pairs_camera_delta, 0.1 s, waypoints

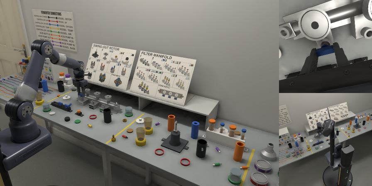R -432 10 1775, 1 90 43, 84 23 -49, 37. Base. Camera 853, -1 -90 -43

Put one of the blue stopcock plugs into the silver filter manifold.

position x=+0 y=+9 z=+4 rotation rx=+0.1 ry=+0.2 rz=-0.3 grip=-8 | base forward=+0 left=+0 turn_left=+0.1
